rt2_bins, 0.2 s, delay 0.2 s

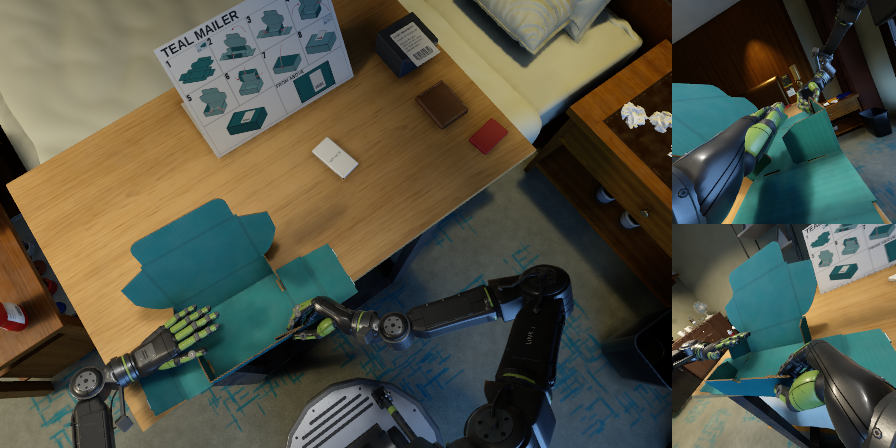R 394 -59 50, 12 89 -44, 99 -13 0, 3, tips 16 39 123, 21 57 125, 4 57 125, -12 57 122, -27 55 109. L 489 132 17, -20 -61 -76, -9 79 -61, 29, tips 55 -104 74, 27 -143 97, 5 -154 102, -18 -145 98, -40 -123 84. Base. Camera 264 -67 1125, 25 -18 -95, -58 -81 1

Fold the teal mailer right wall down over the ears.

0 128 128 128 128 128 128 255 128 128 128 128 128 128 128 128 128 128 128 128 128 128 128 121 128 125 128 128 128 177 128 128 128 128 128 128 128 128 128 128 128 128 127 128 128 128 128 128
